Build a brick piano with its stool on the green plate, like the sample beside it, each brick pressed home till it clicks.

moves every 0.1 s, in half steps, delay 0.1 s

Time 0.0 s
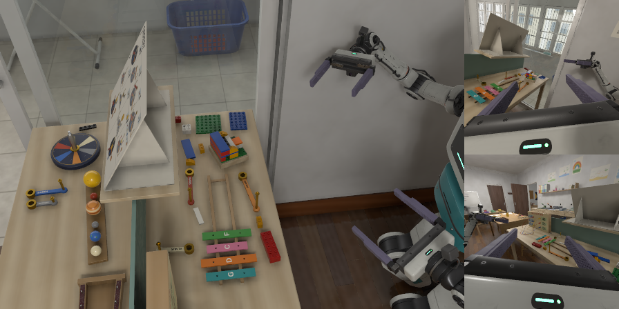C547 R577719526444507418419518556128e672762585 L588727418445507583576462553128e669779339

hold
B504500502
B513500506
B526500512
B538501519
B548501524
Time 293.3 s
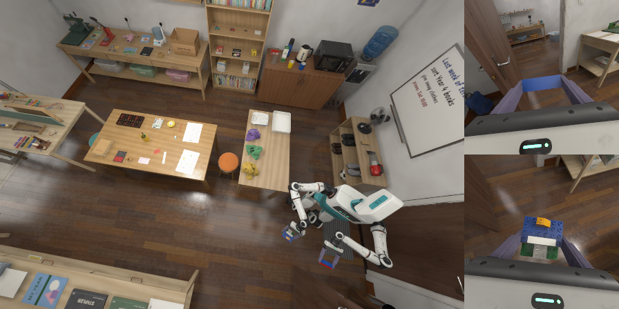C566 R642904223469586460421500561095e649846324 L702872172462538416409500542095e787831186

B500500489
B500500487
B500500486
B500500485
B500500484
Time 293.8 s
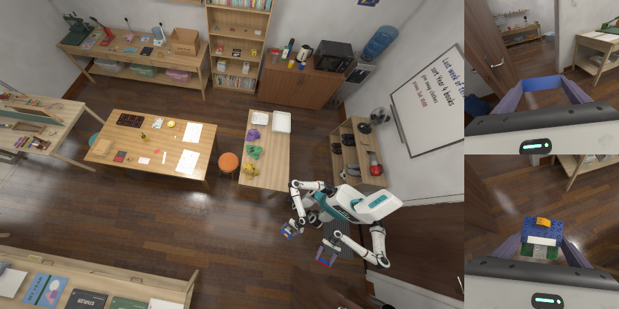C566 R638904230467586462424500565095e651846330 L696872176458538418411500546095e782831185

B500500483
B500500483
B500500484
B500500486
B500500487
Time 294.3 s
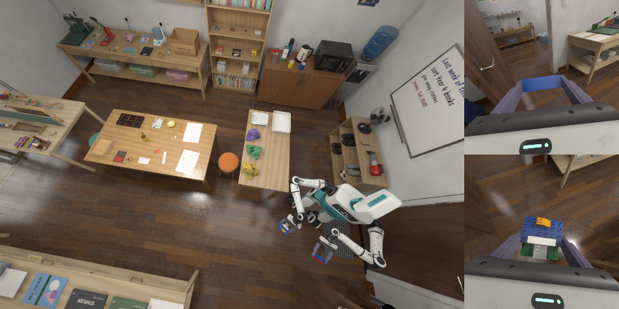C566 R634904239465586464428500569095e653846338 L688872182453538421414500551095e775831186

B500500489
B500500491
B500500493
B500500495
hold
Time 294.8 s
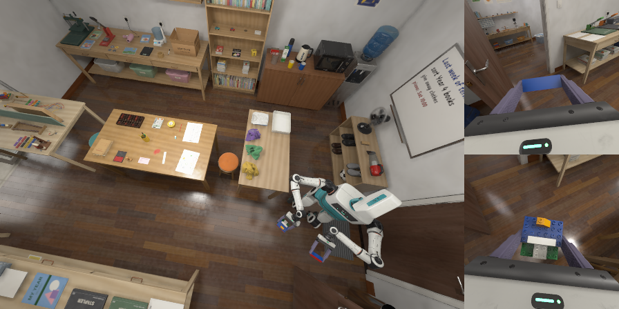C566 R632904244464586465430500571095e654846342 L685872185450538422416500554095e771831186

B500500499
B500500497
B500500493
B500500490
B500500489
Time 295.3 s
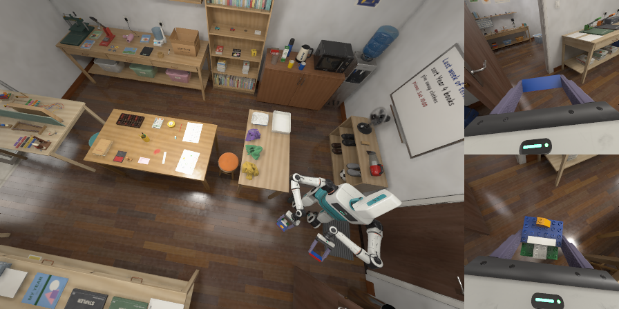C566 R631904247463586466431500573095e655846345 L683872187448538423417500556095e769831186

B500500487
B500500485
B500500484
B500500484
B500500484
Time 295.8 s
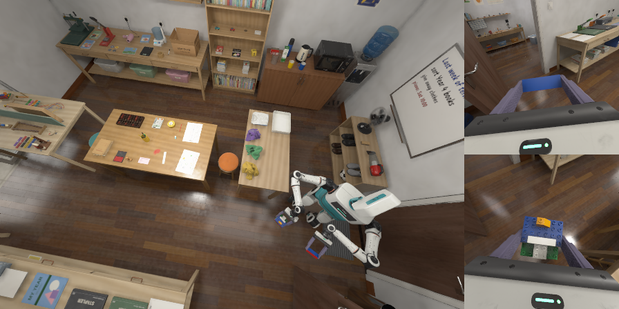C566 R629904255461586468436500576095e658846352 L676872192444538426420500560095e763831187

B500500484
B500500484
B500500486
B500500488
B500500490
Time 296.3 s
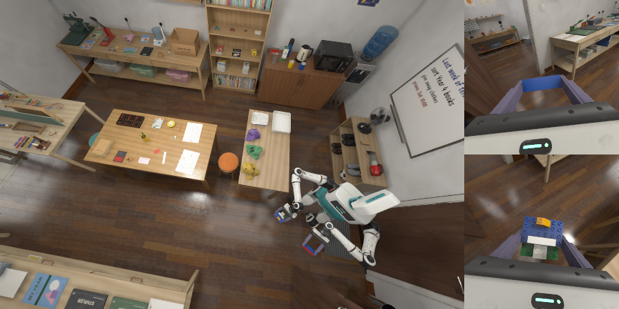C566 R627904263460586470440500580095e661846358 L671872198441538429423500564095e757831188

B500500491
B500500494
hold
hold
hold
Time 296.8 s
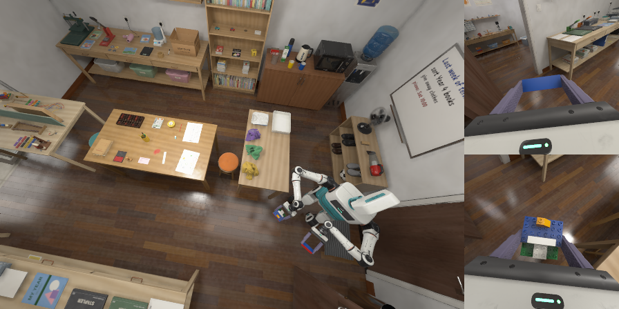C566 R626904267459586471441500581095e662846361 L669872200439538430425500566095e755831189

hold
hold
B503500500
B509500500
B515500500
B521500500
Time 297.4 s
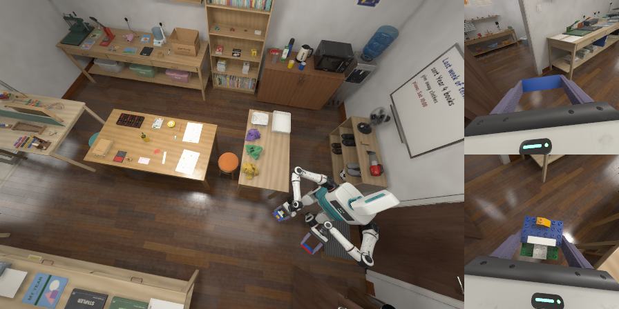C566 R623904265459586471441500581095e660846359 L666872199439538430425500566095e752831187

B527500500
B533500499
B539500499
B544500500
B548500500
